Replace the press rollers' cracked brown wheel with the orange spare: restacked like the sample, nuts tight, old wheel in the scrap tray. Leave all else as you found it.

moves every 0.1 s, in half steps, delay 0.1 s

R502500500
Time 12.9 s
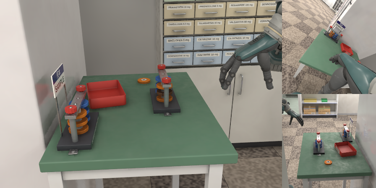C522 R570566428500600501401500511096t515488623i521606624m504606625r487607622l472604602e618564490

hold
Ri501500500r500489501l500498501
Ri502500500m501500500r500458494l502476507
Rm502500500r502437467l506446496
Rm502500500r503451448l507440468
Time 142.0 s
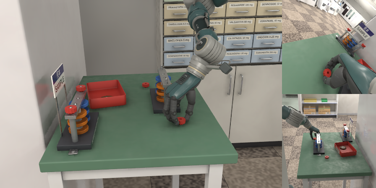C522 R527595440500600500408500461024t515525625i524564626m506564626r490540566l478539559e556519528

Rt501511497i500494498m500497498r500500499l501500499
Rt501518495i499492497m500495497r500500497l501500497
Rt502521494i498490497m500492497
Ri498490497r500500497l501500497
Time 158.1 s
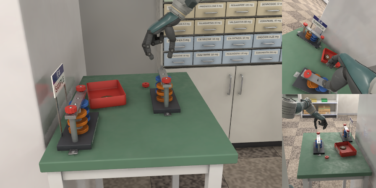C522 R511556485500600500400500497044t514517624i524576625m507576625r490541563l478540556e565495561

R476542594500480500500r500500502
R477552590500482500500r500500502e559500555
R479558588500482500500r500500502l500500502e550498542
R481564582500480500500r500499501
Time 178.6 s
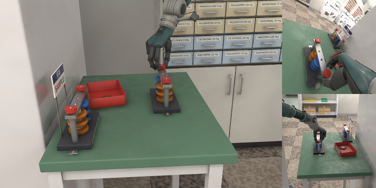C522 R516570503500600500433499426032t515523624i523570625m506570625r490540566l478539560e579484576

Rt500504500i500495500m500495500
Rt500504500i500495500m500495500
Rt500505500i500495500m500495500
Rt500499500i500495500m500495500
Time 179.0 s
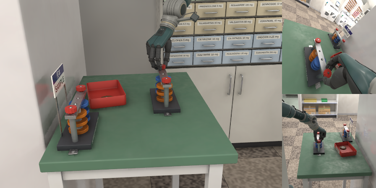C522 R516570503500600500433499426024t515526625i523564626m506565626r490540566l478539560e579484576

Ri500494500m500499500
R502500496502496500500t500506499i500498500m500497499
R504500498500486500500t501518496i499495498m500494497r500500498l501500498
R504498498500484500500t502526492i499491496m500490495r500500497
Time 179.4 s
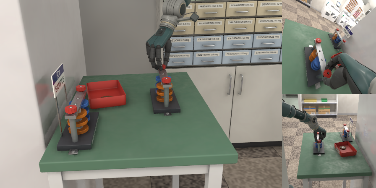C522 R516571503500600500437500423022t516526625i524562626m506564626r490540566l478539559e579483576

Rt501520494i499492497m500491496l501500497
Rr500500497
Rr500500497l501500497
Rr500500497
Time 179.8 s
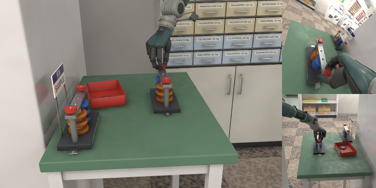C522 R516571503500600500439500420020t516528624i524562625m506564625r490540561l479539555e579483576

Rt500510498i499496499m500495499r500500499l500500499
R502496496t500501500i501500500m500499500r500500502l500500502
Rt500499500i500501500m500501500r500500502l500500502
Rt500499500i500502500m500502500
Rt500499500i500503500m500502500
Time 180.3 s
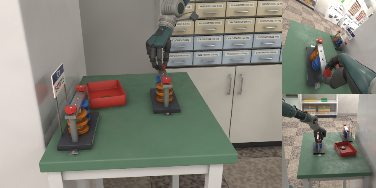C522 R516570503500600500439500420025t516525625i524563625m506565626r490540562l479539557e579483576

Rt500498500i500503500m500503500
R502498498500506500500t500493499i500510500m500508499r500500501l500500501
R502500498500514500500t499493499r500500502l500500502e500494500
R504500498500516500500t499497500m500505500r500500502
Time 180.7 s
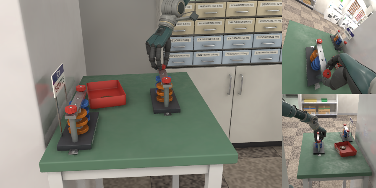C522 R516570503500600500436500423038t516519624i524572626m506572625r490540564l478539558e579483576

Rr500500502l500500502
hold
Rt500501500
hold
R502500498t500507500i499494500m500495500
Rt500506500
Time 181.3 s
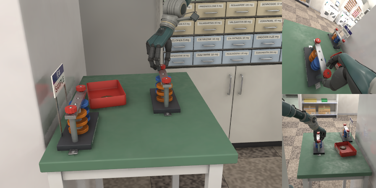C522 R516570503500600500433500426040t515519625i524574626m506574625r490540565l478539559e579483576

R502502498t500506500i500494500m500495500
Rt500505500i500494500m500495500
Rt499500500i500494500m500495500
Ri500494500m500495500
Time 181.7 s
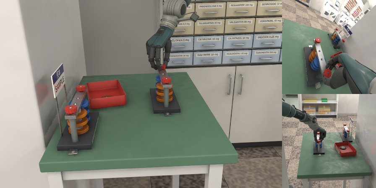C522 R516570503500600500433500426025t515525625i524564626m506566625r490540565l478539559e579483576

Ri500494500m500495500
Rt501509498i500497499m500498499
R504500498502496500500t501518495i499495497m500495497r500501498l501500498
R504500498500486500500t502525492i498492496m499492495r500500497
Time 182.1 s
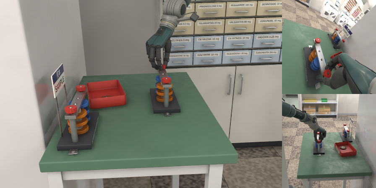C522 R516571503500600500433500426022t515526625i524562626m506564626r490540565l478539559e579483576

R502498496500484500500t502524492i498490496m499490495r500500497l501501497
R502496496500490500500i498489497r500500497
Rt501525492i498488496m500489496r500500497l501500498
Rr500500497l500500498
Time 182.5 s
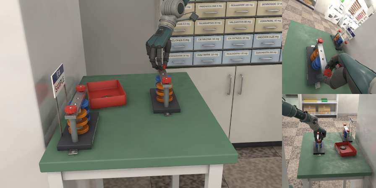C522 R516571503500600500440500420020t516528624i524562625m506564625r490540562l479540556e578482575

Rr500500497l500500498
Rt500513497i499494498m500494498r500500499l500500499
Rt500499500i500499500m500500499r500500502l500500501
R502496496i500501500m500501500r500500502
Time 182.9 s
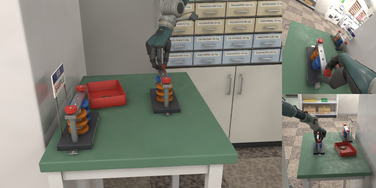C522 R516570503500600500440500420022t516526625i524562625m506564625r490540560l479540554e578482575

Rt500499500i500502500m500502500
Rt500499500i500503500m500502500
Rt500499499i500503500m500503500
R504500498500506500500t499493499i500510500m500508500r500500502l500500502
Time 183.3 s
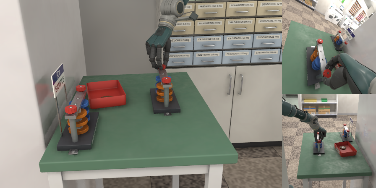C522 R516570503500600500440500420027t516524625i524565625m506567625r490540561l478540555e578482575

R504500498500516500500e498492500
R504500498502516500500t499497500r500500502
Rm500502500r500500502l500500502
R502498498500502500500r500500502
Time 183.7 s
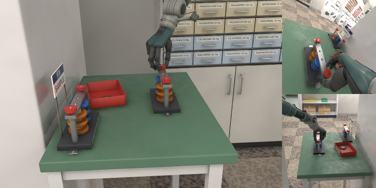C522 R516570503500600500433500426040t515519624i524574625m506574625r490540564l478540558e578481575

Rr500500502
hold
Rt500505500i500495500m500496500r500500501l501499501
R502500496
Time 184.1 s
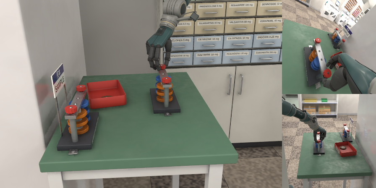C522 R516570503500600500433500426035t515522624i524571625m506572625r490540566l479539559e578481575

R502502496i500495500m500496500
Rt500503500i500495500m500496500
Rt500503500i500495500m500496500
Rt500503500i500495500m500496500
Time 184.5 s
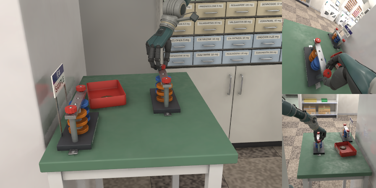C522 R516570503500600500433500426027t515525624i524566625m506568625r490540566l479539560e578481575

Rt500498500i500495500m500496500
Ri500495500m500496500
R504500498500494500500i500499500m500495500
R504500498500486500500t500506499i499498499m500499499
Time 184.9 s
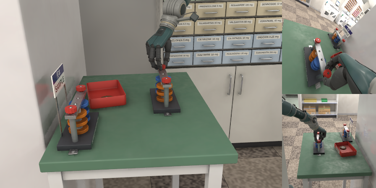C522 R516570503500600500435500424025t515523624i524562626m506564626r490540566l479539560e578481575

R504498498500484500500t501514498i499495498m500496498r500501498l500500498
Rt501520495i499491497m500493496r500500497
Rt501517496l501500497
Rt500517496i498489497m500491497r500500497
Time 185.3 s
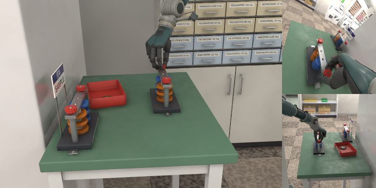C522 R516571503500600500440500420021t516527624i524562625m506564625r491540563l479539557e577481575

Rr500500497l501500497
Rt500508498i499495499m500496499r500500499l500500499
Rt500501500i500501500m500501500r500500502l500500501
Rt500499500i500502500r500500502
Ri500502499m500502499
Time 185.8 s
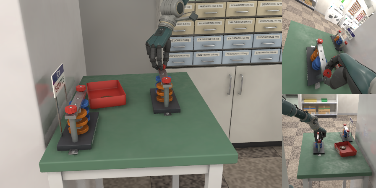C522 R516570503500600500439500420024t516525625i524563626m506565625r491540563l479539557e577481575

Rt500499499i500502499m500502499l500500501
Rt500498500i500503500m500503500
R502498496500506500500t500492500i500510501m500508501r500500501l500500501
R502498498500514500500t500493500i500509500r500500502l500500502
